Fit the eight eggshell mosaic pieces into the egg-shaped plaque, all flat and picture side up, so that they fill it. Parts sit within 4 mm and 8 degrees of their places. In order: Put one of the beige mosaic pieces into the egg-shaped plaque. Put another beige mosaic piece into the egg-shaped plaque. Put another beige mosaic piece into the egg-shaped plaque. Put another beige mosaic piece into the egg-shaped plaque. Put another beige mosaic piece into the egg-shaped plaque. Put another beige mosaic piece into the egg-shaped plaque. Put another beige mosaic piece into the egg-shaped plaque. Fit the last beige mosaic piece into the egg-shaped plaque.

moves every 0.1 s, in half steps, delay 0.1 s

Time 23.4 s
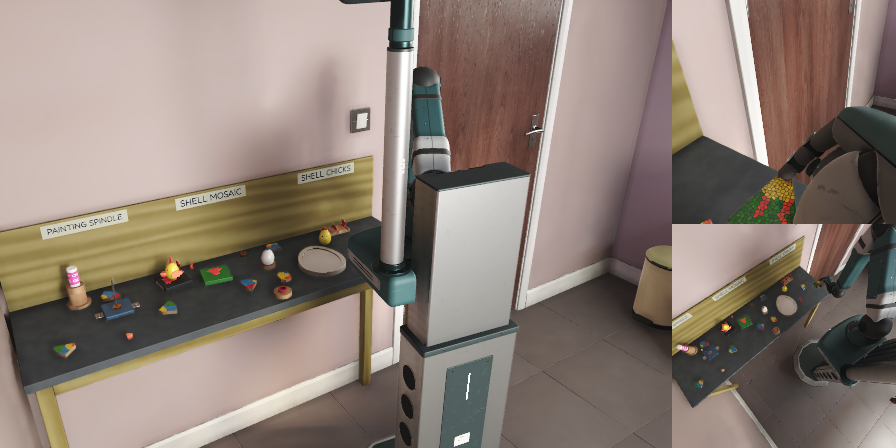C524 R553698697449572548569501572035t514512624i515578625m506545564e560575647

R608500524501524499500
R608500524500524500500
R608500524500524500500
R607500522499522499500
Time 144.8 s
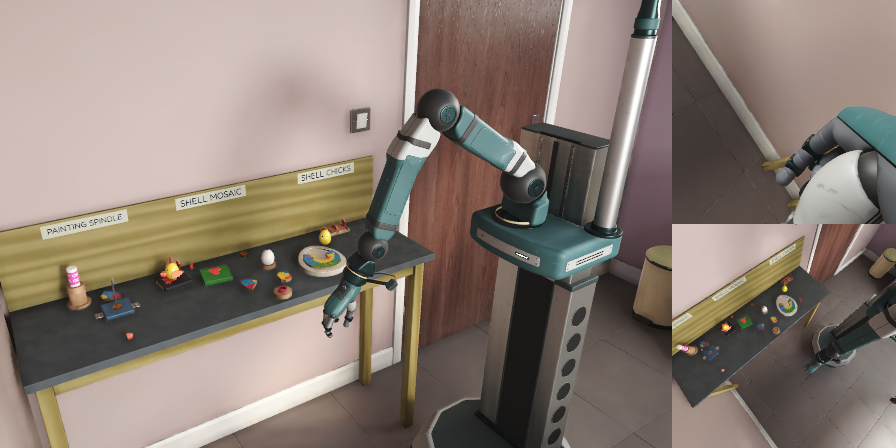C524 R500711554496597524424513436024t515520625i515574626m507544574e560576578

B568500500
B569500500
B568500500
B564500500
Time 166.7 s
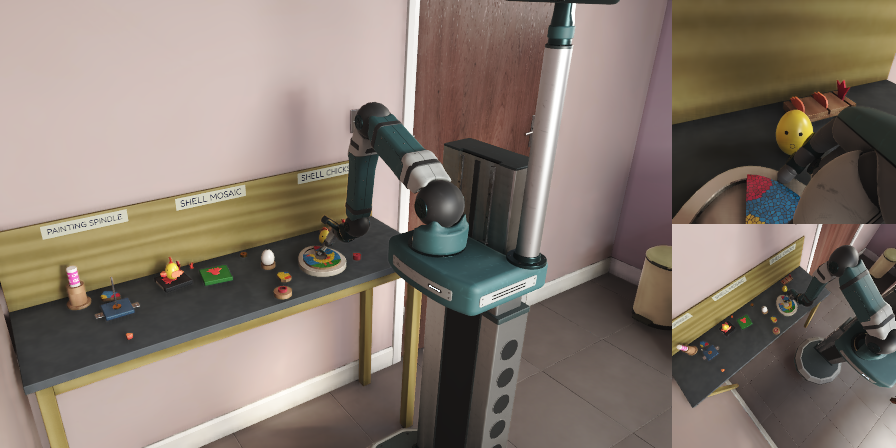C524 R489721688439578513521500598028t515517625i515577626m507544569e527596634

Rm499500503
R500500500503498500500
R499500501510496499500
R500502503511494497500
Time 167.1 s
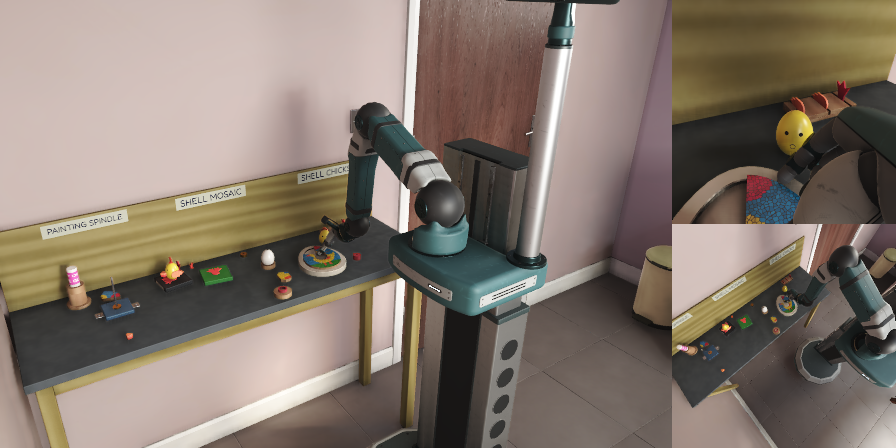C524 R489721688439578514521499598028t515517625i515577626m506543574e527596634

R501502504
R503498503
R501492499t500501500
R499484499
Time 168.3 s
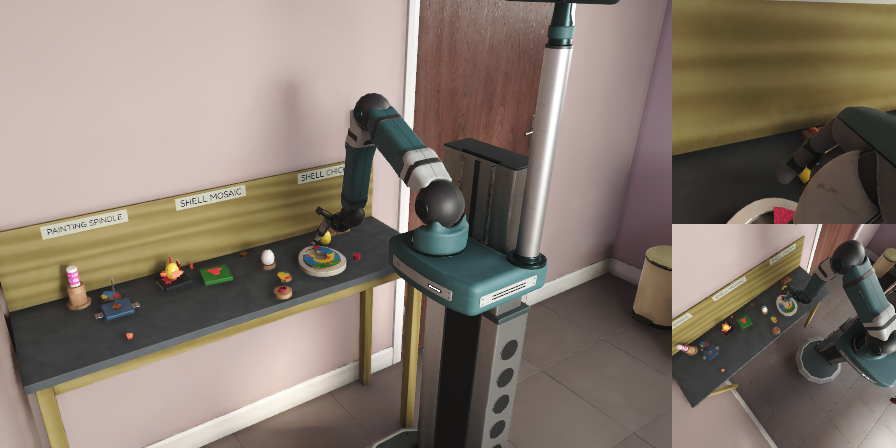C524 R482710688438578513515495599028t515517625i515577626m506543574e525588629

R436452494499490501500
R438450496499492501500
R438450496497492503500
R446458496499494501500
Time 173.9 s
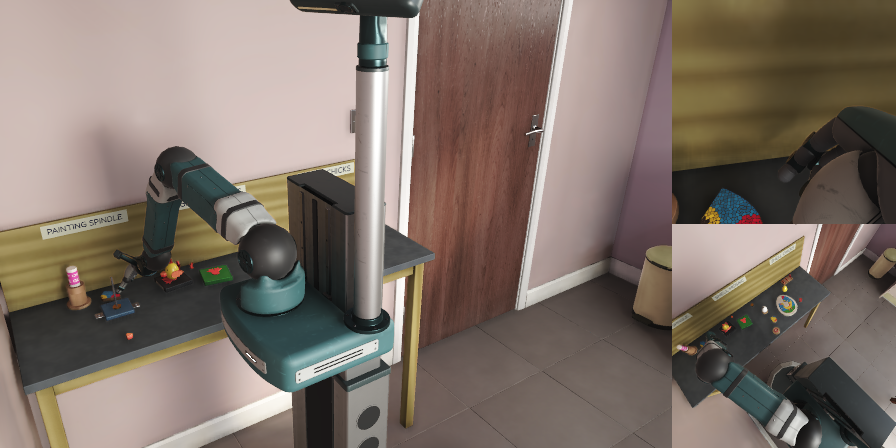C524 R339717622435576496494500600031t515515625i515579626m506543574e411605562

R452506496500496503500
R468504495500496503500
R484500498
hold
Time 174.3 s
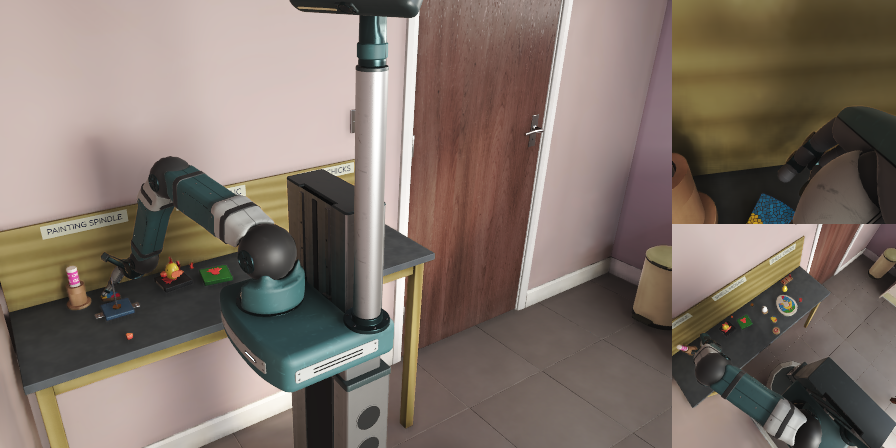C524 R330719620434575494491500600031t515515625i515579626m506543574e408610560

hold
R500500500
R499502499
R499514499
R500526500499500499500
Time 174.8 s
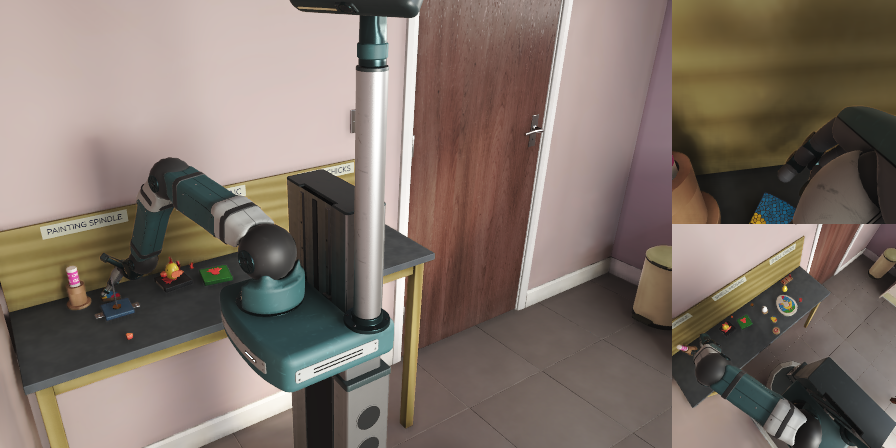C524 R330719620434574494491500600031t515515625i515579626m506543574e408611560

R500528500
R501524499
hold
hold
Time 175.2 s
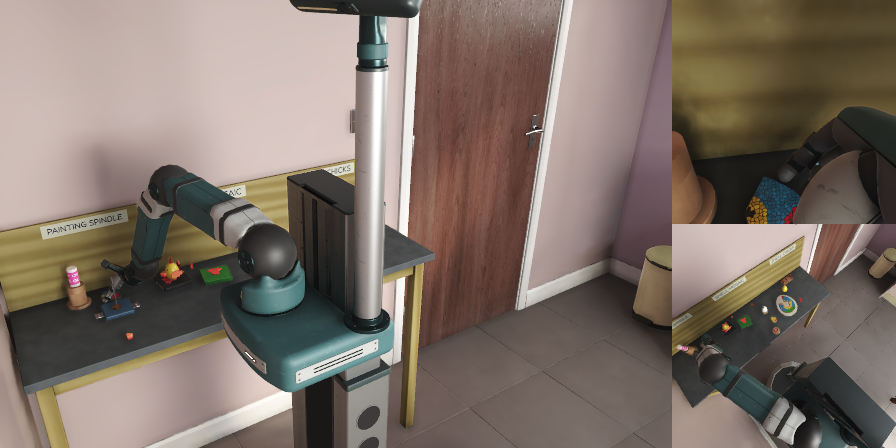C524 R330725620434575493491501600031t515515625i515579626m506543574e407615560

R501500501
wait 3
Rt500506500i500494500
hold
Rt500506500i500494500
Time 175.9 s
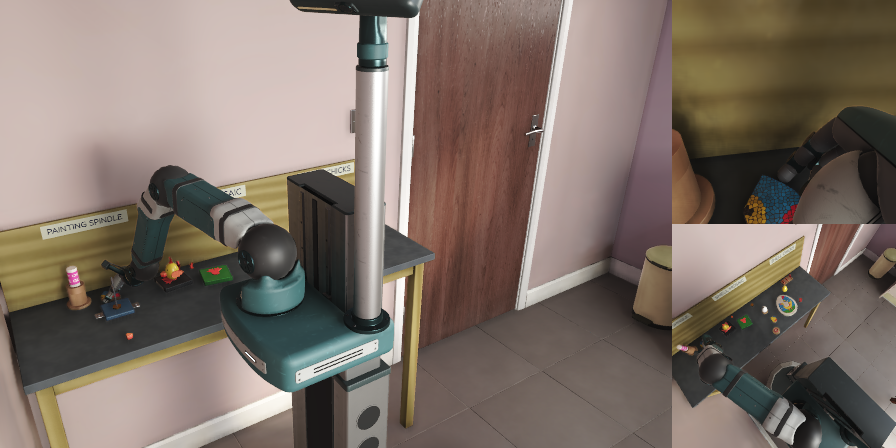C524 R330725620434575494491501600030t515516625i515577626m506543574e407616560

Rt500505500i500494500
Rt500501500i500498500
Rt501505499i501494499m500500499
Rt501507498i501493498m501500497
Rt501509498i501491498
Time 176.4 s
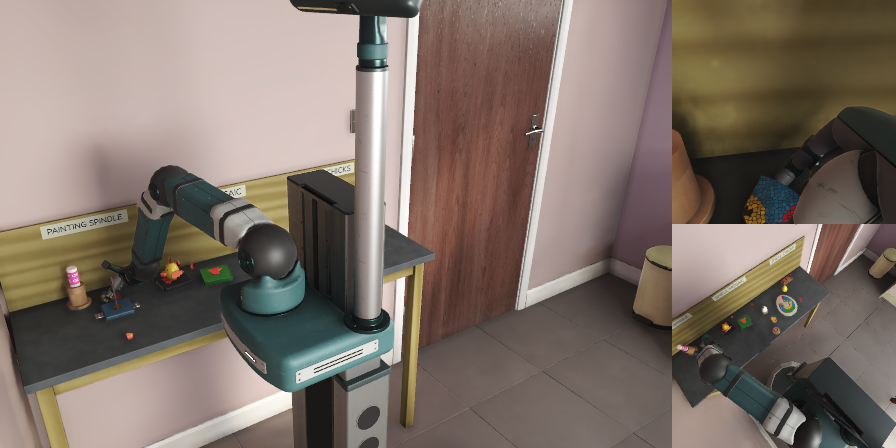C524 R330725620434575494491501600023t515520625i515573626m506543574e407616560

Rt500508499m500500497
Rm500500497
Rm500500497
hold
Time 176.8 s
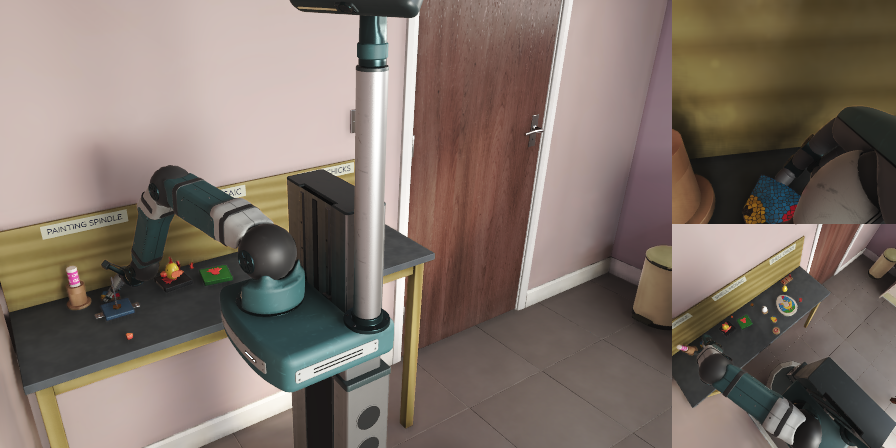C524 R330725620434575494491501600022t515521625i515572625m506543570e407616560

Rm500500497
R500494500
R499484499
R500478500m500501498
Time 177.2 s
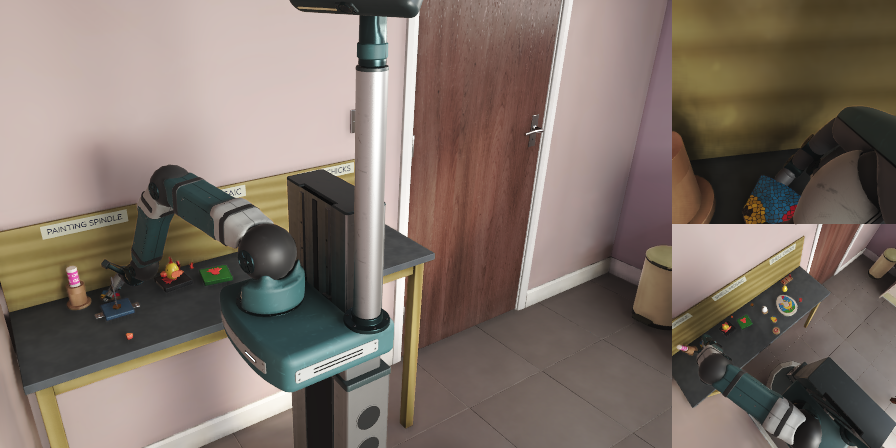C524 R330724620434575494491501600022t515521625i515572625m507543566e407615560

R500476500
R500482500
hold
hold
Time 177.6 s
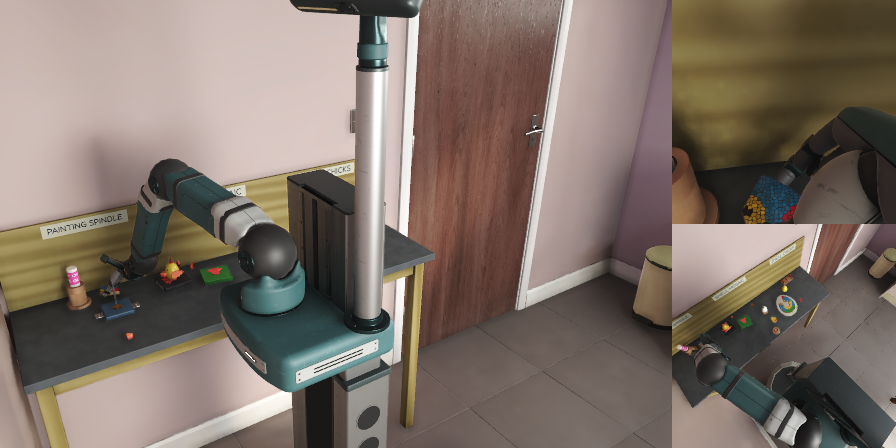C524 R330720620434575493491501600022t515521625i515572625m506544564e407611560

hold
R500472500
R500442500
R500418500
R497408497
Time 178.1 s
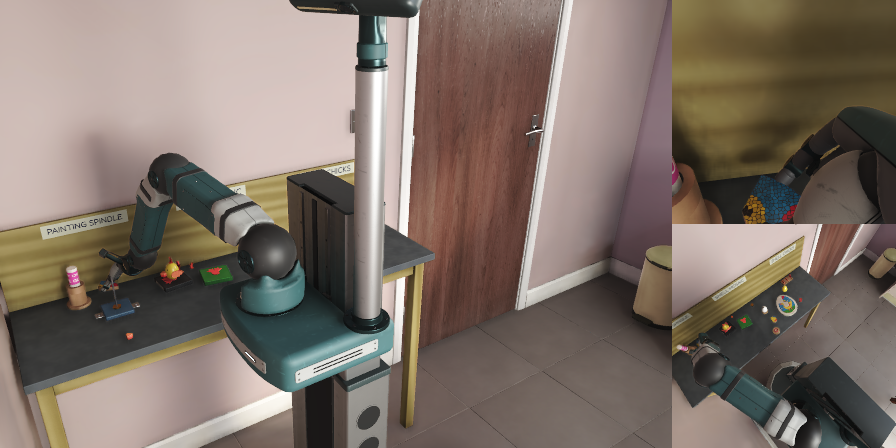C524 R330714620434575494491501600022t515521625i515572625m506544564e408606559

R492406489501498499500
R488412476501494499500
R477430456500492500500
R466450438499488499500
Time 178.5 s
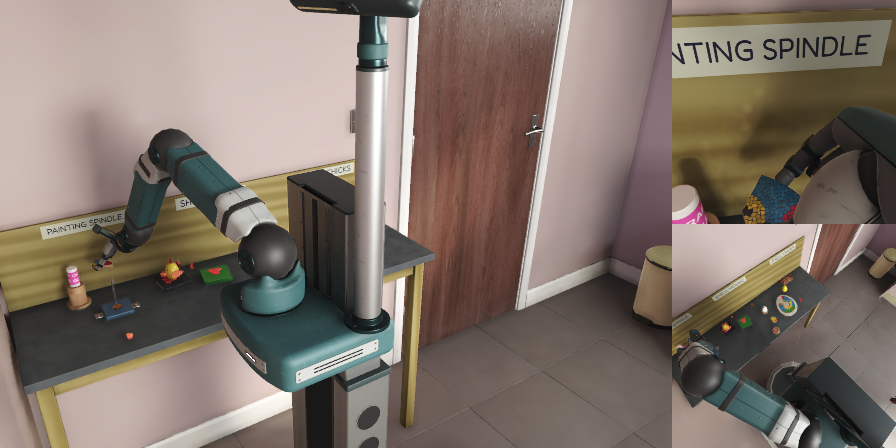C524 R329694618434575493489500599022t515521625i515572625m506544564e412591554

R456478426499486499500
R452500418500484500500
R455528421500484500500
R460548430500486500500
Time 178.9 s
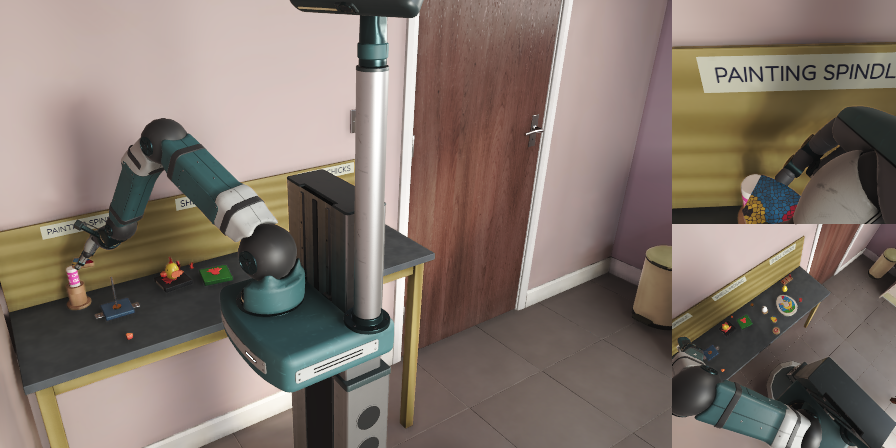C524 R321688603436575487479500598022t515521625i515572625m506544564e410585547

R469562444500490500500
R477570458500492500500
R485572470500494500500
R489570477500496500500
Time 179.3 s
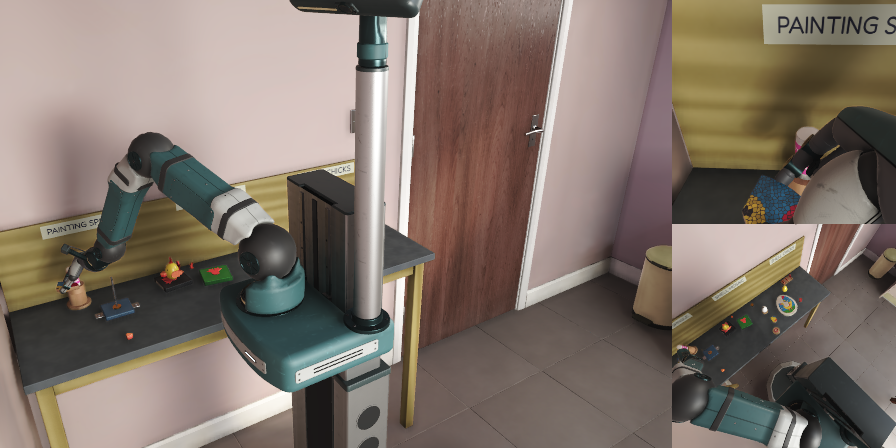C524 R314701590437576482471500596022t515521625i515572625m506544564e403593544

R489568480500496500500
R490566481
R493558487500498500500
R496546493
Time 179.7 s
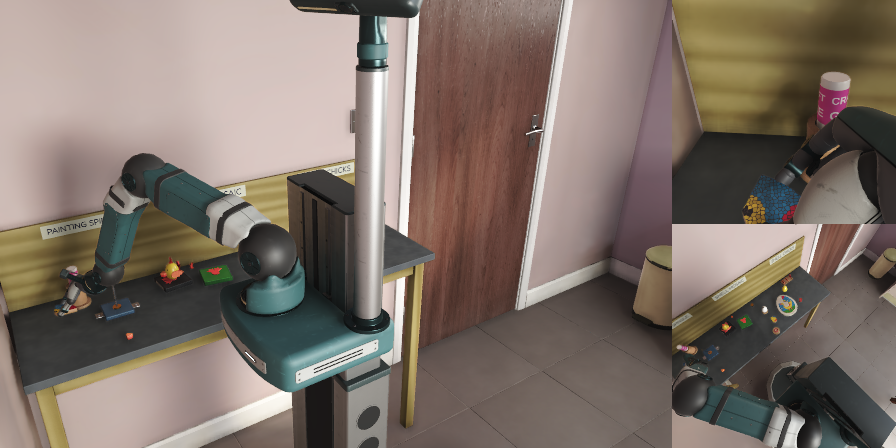C524 R312716586438576480469500595022t515521625i515572625m506544564e398605545

R499534496
R499524499
R500512500
hold
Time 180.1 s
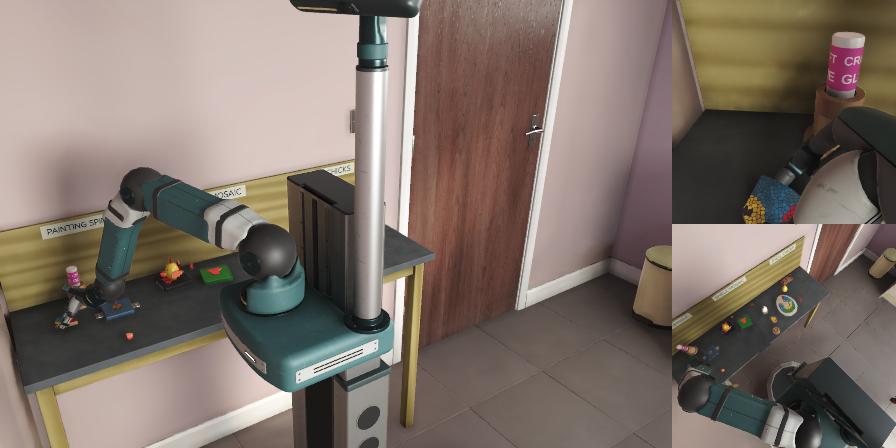C524 R312724584438576479468500595022t515521625i515572625m506544564e396612545

hold
hold
R500500500500500500500t501506499i500495499
Rt500502500i500498500
Rt500499500i500501500
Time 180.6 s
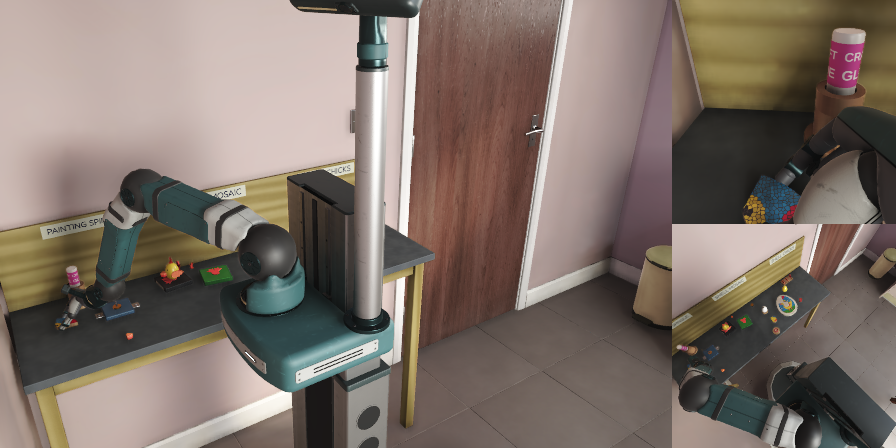C524 R312725584438576479468500595023t515521625i515572625m506544564e396612545

Rt500497500i501503500
Rt500495500i500505500
Rt500495500i500505500m500499504
Rt500497500i500503500m500499507
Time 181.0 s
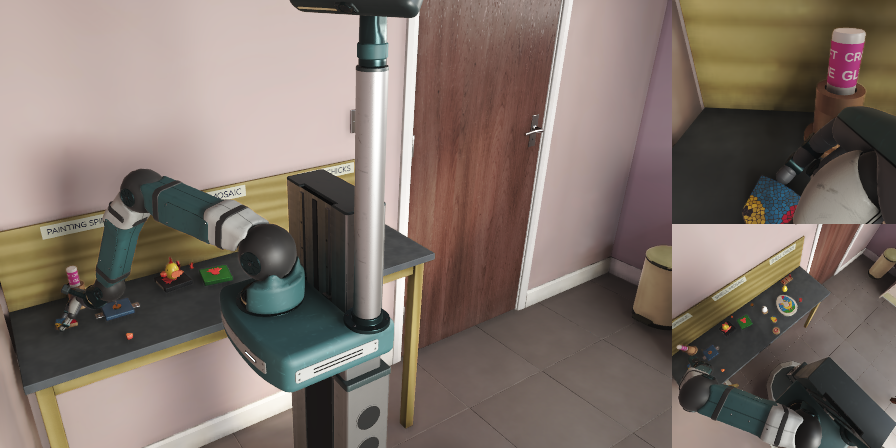C524 R312725584438576479468500595029t515517625i515576625m506544564e396612545

Rt500499500i500501500m500499507
Rm500500505
Rm500500503
hold
Rt500501500m500500501
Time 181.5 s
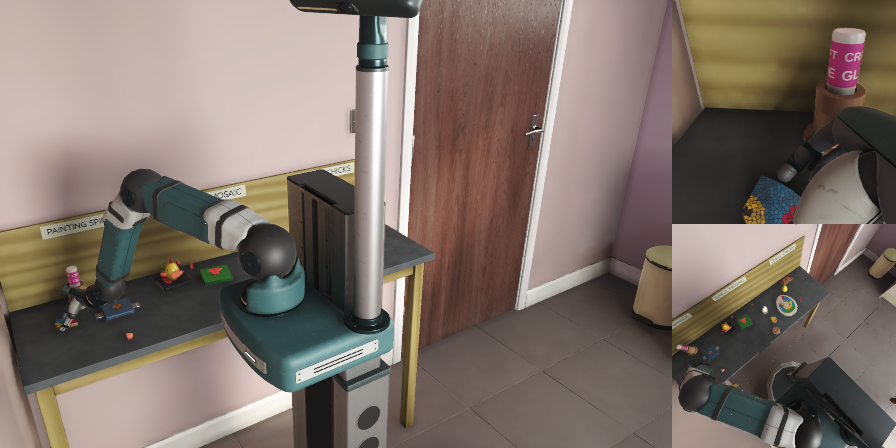C524 R312725584438576479468500595031t515515625i515578625m506543573e396612545

hold
R500498500t500499500i500501500
R500486500
R500476500501498499500
R500474500503496494500
R499478499506492489500
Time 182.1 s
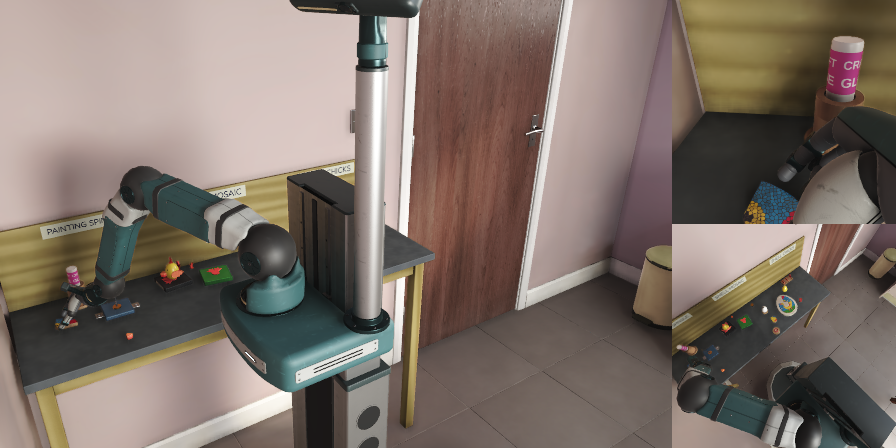C524 R312722584439576479468500595032t515515625i515579625m506543574e397610545

R499488499509488486500
R499494496510486485500
R499496496513482482500
R497496497516478479500
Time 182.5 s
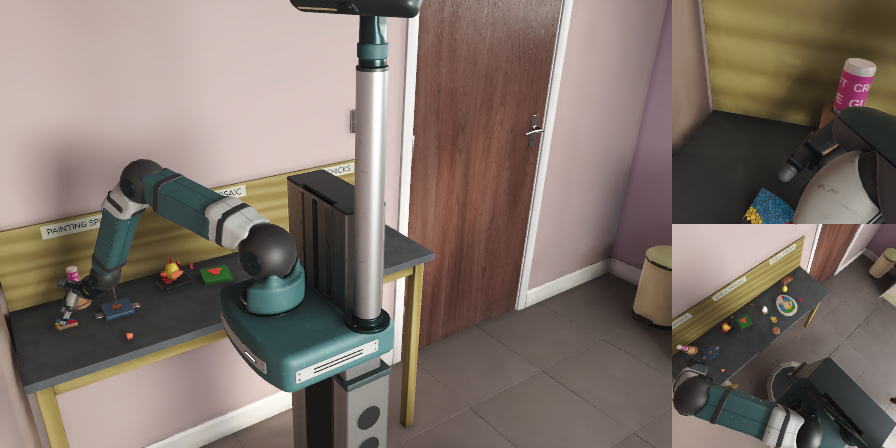C524 R312719584448583479460498592032t515514625i515579625m506543574e397606544

R497496497517476481500
R499496496517476481500
R499496496519474482500
R499496496520474483500
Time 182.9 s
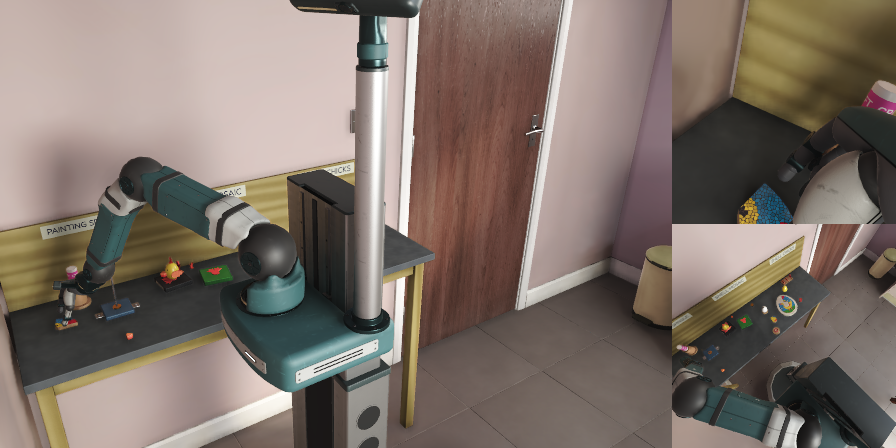C524 R312719584464592483444493583032t515514625i515579625m506543574e397605544

R500498494519474485500
R500498494520474486500
R500496494521474488500
R500496494521474488500
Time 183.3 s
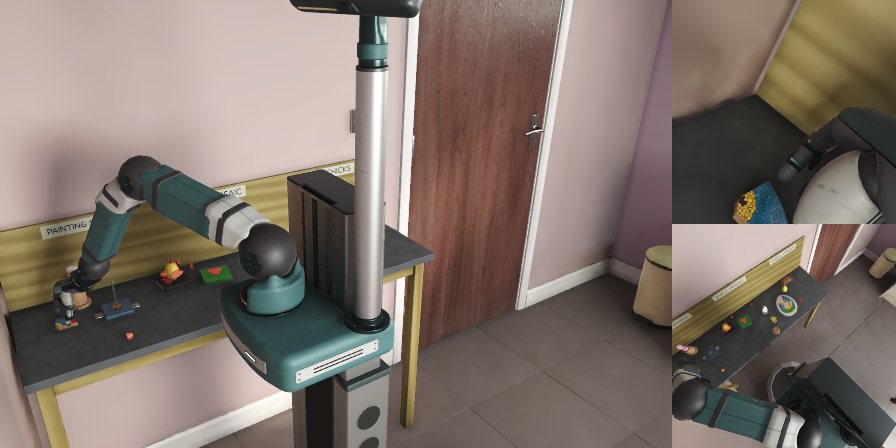C524 R313719583477597492428489568032t515514625i515579625m506543574e397604543

R500498494523474489500
R499498493523474489500
R499498493523474492500
R502498493524476493500
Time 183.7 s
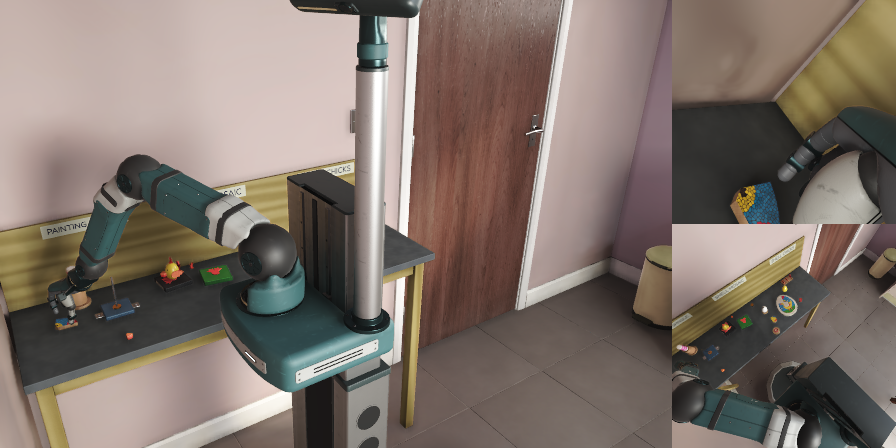C524 R313718582485599505415485550032t515514625i515579625m506543574e397603542

R502500493526476495500
R502498493527476496500
R503500492527476496500
R504500493527478499500
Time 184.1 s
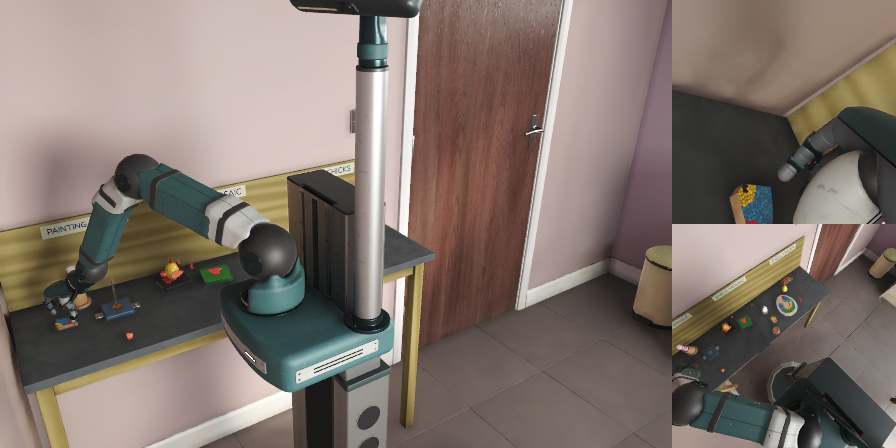C524 R313718582486597522407480530032t515514625i515579625m506543574e396602540

R504500493528480501500
R503500494527480502500
R503500494524484502500
R503500494516490502500
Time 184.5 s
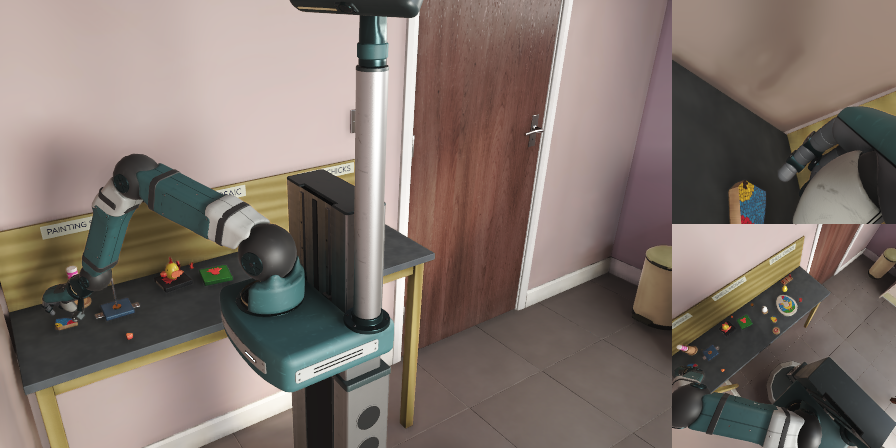C524 R314717581481590539404476510032t515514625i515579625m506543574e396602539

R500500497508494500500
R500500500503498500500
R500500500
hold
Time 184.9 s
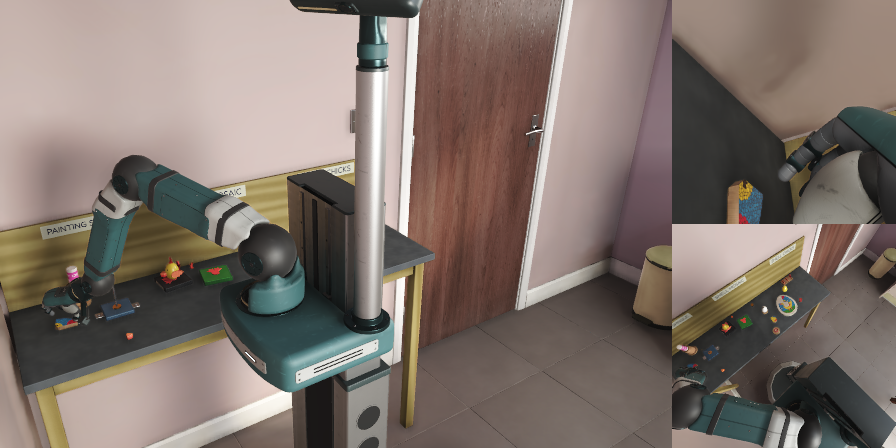C524 R314717581478587545403474503032t515514625i515579625m506543574e396602539

R500502500
R500514500
R500526503
R498524504
R498518504
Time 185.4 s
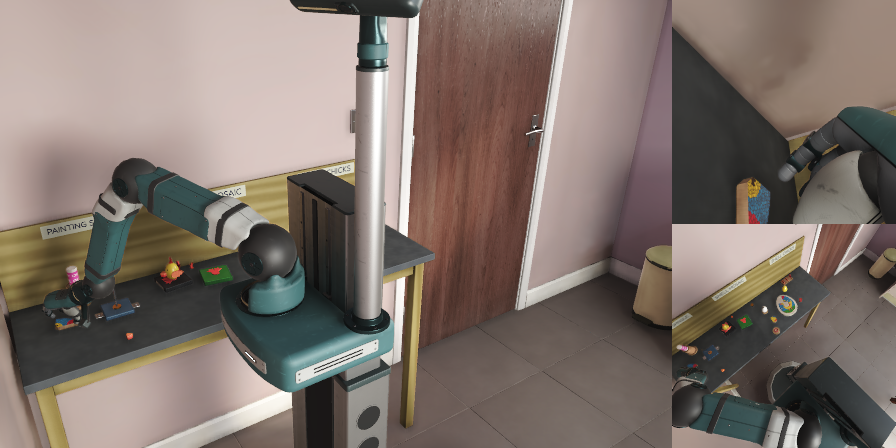C524 R314720581478587545403474503032t515514625i515579625m506543574e395605539

R496508510500502500500
R495502518
R495500527500504500500
R494500534500504500500
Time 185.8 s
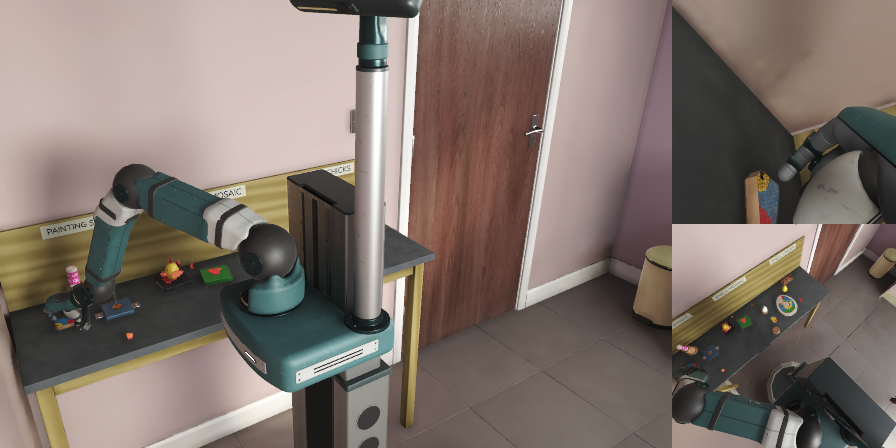C524 R313723583479587545403474504032t515514625i515579625m506543574e395608540

R488500537500504500500
R484500535500504500500
R480500531
R477498528501502501500
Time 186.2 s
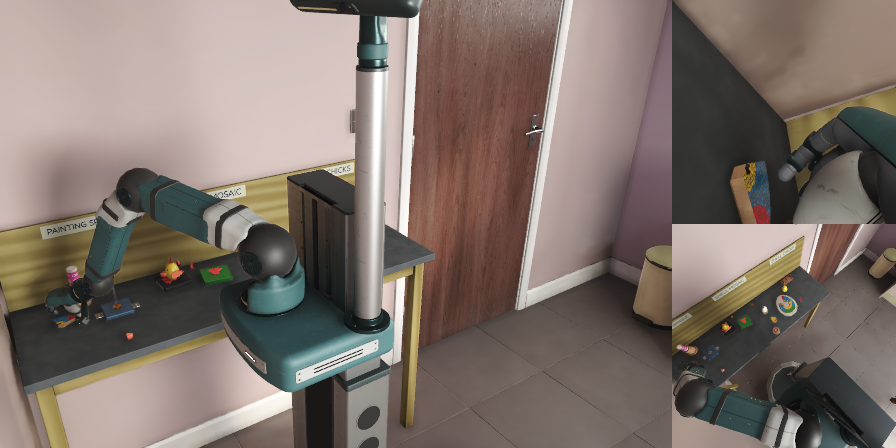C524 R311723591480587545404475507032t515514625i515579625m506543574e395612543

R471500525
R467498521
R466500513
R464500509500498500500
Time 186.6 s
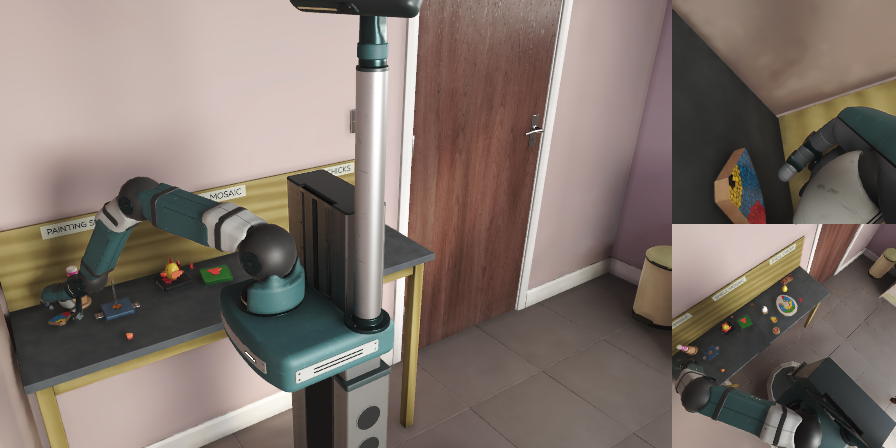C524 R304723596480587546404474508032t515514625i515579625m506543574e395617544

R463500505
R463500499500498500500
R472496497
R483494497500498500500
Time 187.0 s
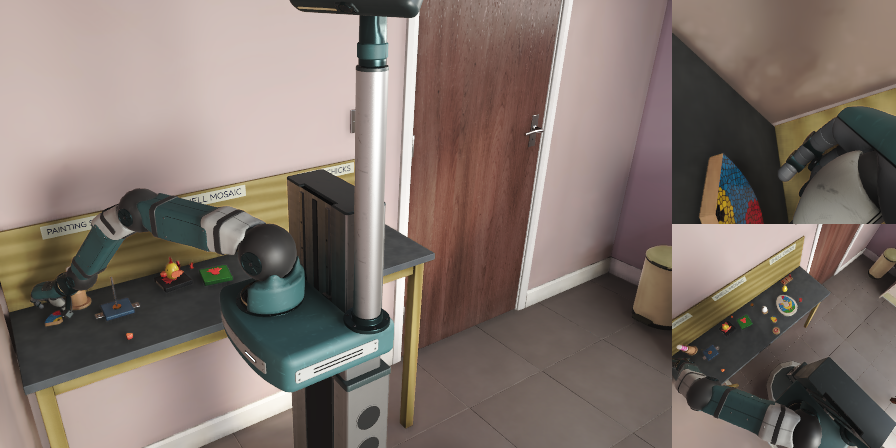C524 R297723597480587545404474507032t515514625i515579625m506543574e393624543

R493486498
R501480501
R506482500500500497500
R509486495500498494500
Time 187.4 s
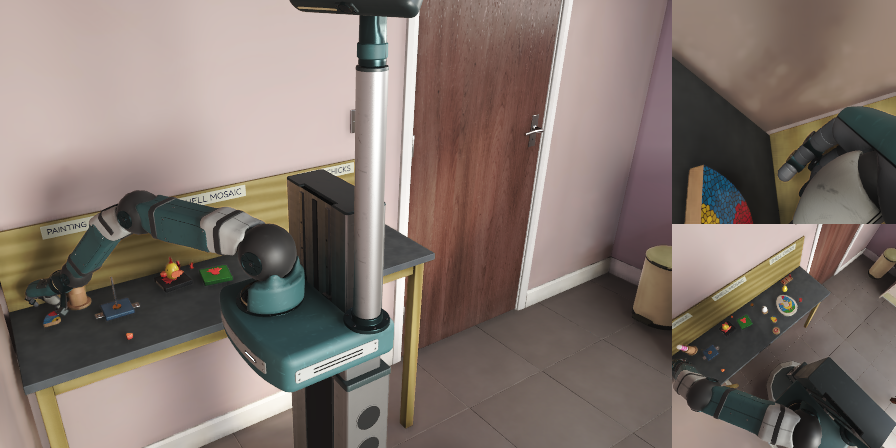C524 R295720597480587545403475506032t515514625i515579625m506543574e393623543

R512494489500496489500
R512496483499494484500
R519502476498490477500
R522500471499488473500
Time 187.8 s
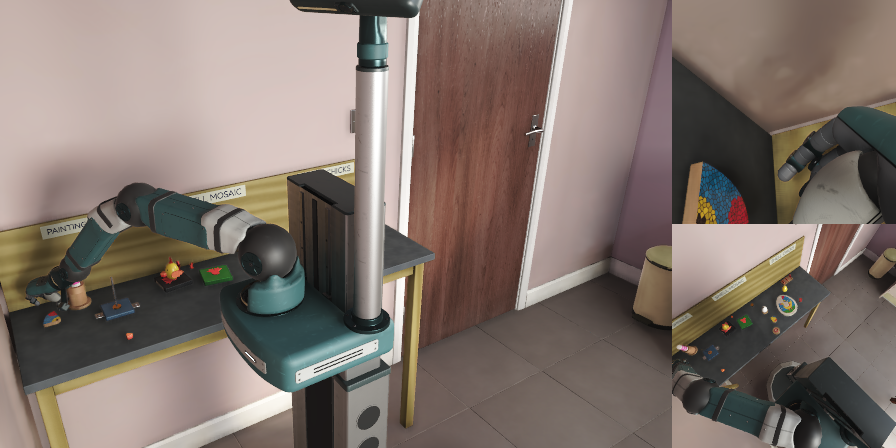C524 R297718595485588545402482503032t515514625i515579625m506543574e393619542

R520502475499488476500
R515504481500490483500
R507504490500494492500
hold
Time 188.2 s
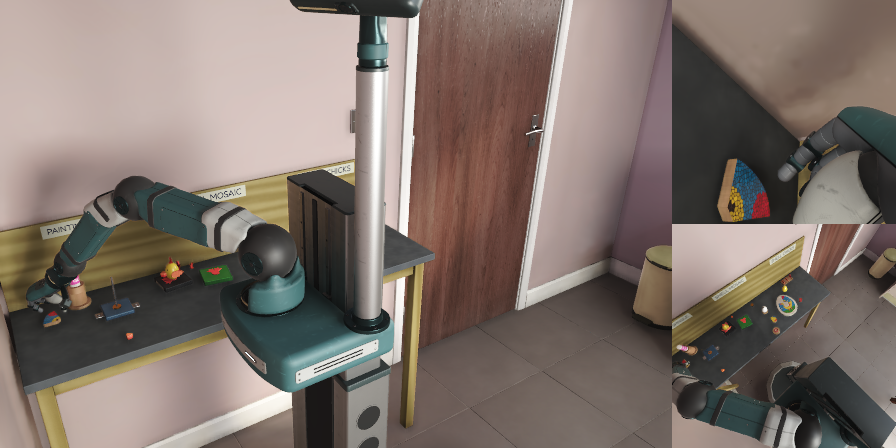C524 R302719590496590544400498494032t515514625i515579625m506543574e393615541

hold
R499502496493504498500
R496506490489510500500
R495508491489510500500
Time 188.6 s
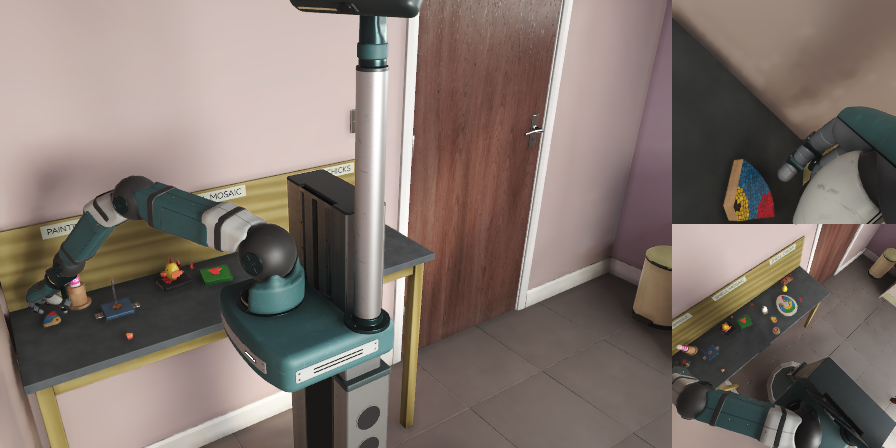C524 R302719589498590543400500495032t515514625i515579625m506543574e393615540

R497508494492506500500
R497508497496504501500
R499512499
R500516500
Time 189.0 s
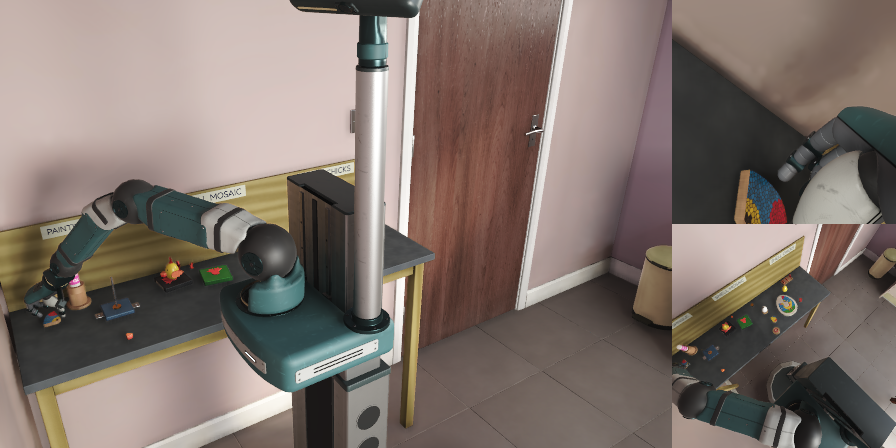C524 R301721587500593537400500500032t515514625i515579625m506543574e393617540

R501518499
R500510500
hold
R500500500
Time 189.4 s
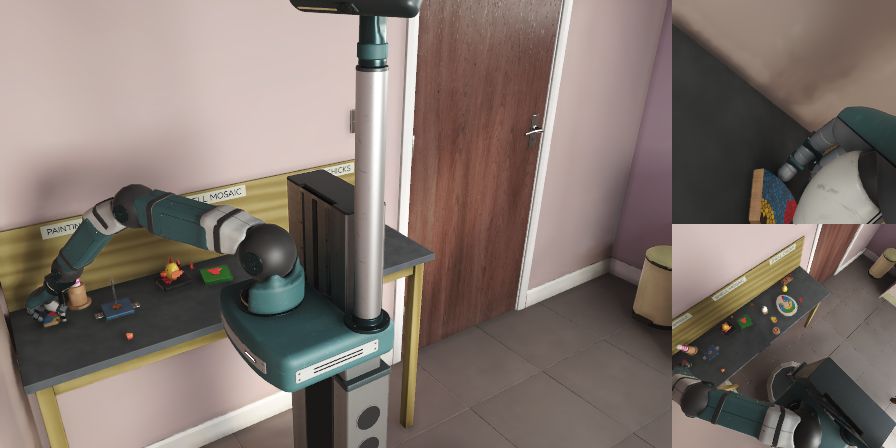C524 R301724587500593537400500501032t515514625i515579625m506543574e392620540

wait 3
Rt501505500i500495500
hold
Rt500506500i500495500
Rt500505500i500495500
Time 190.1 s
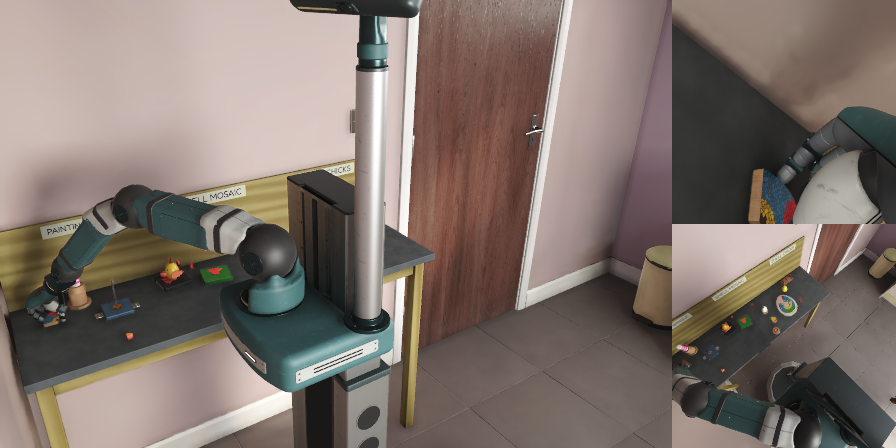C524 R301724587500593537400500501027t515518625i515575625m506543574e392620540

Rt500500499i500499500
Rt500504499i500496499
Rt501507499i501493499m500500497
Rt500507499
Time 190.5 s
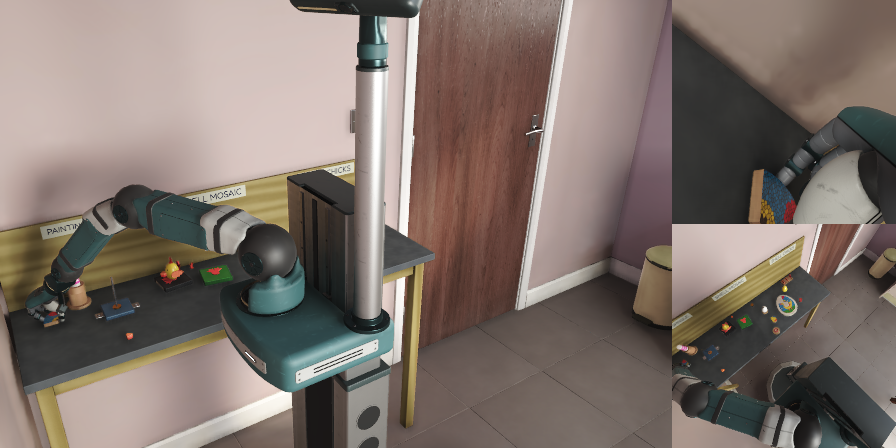C524 R301724587500593537400500501024t515519624i515573625m506543574e392620540

Rt500507499m500500497
Rm500500497
Rm500500497
Ri500493499m500500497
hold
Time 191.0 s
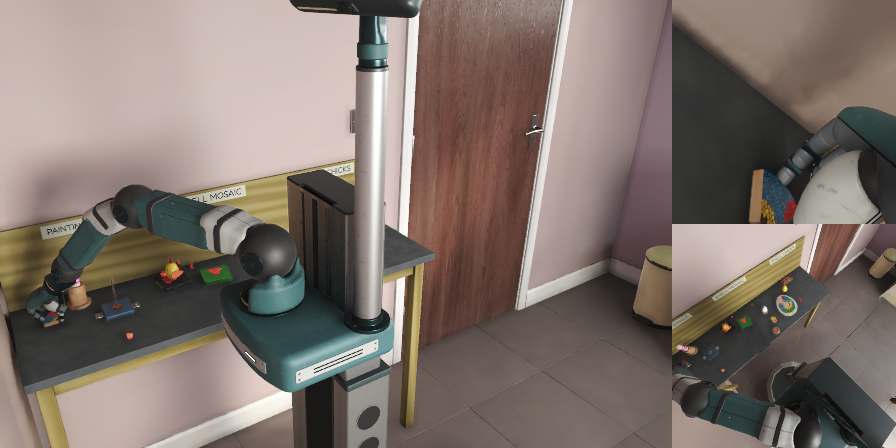C524 R301724587500593537400500501023t515520624i516573625m507543569e392620540

R503490500m500500497
R504472502
R510458504500502500500
R518454507m500501499
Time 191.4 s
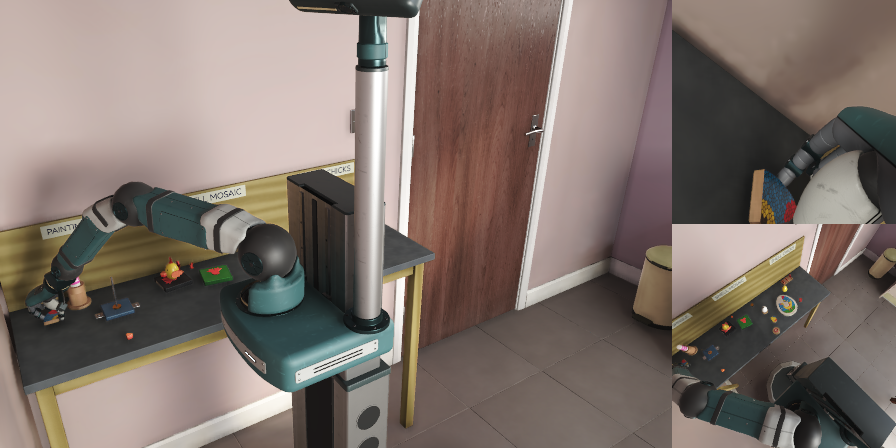C524 R302722587500593537400499501023t515520624i515573625m507543565e393617540

R529446513499504499500
R543430519499506499500
R557420525500508500500
R564420530500508500500
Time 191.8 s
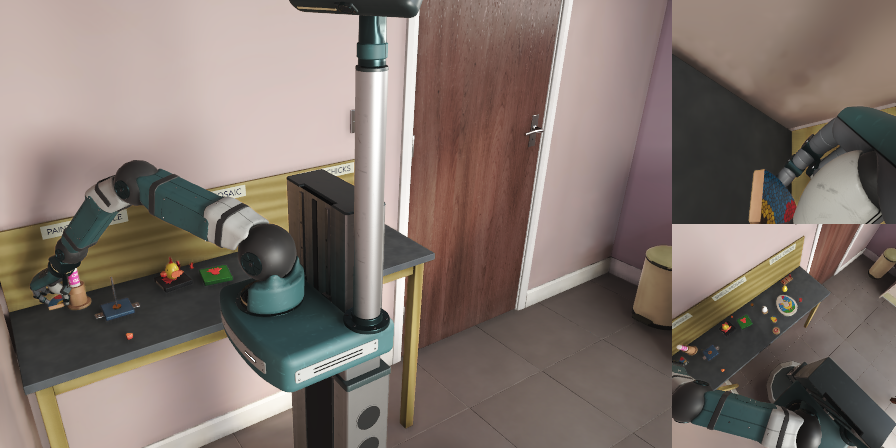C524 R308710590501593537400500504024t515520624i515573625m507544564e396603541

R573430533500510500500
R584444539499512499500
R591460543499514499500
R597480546499514499500
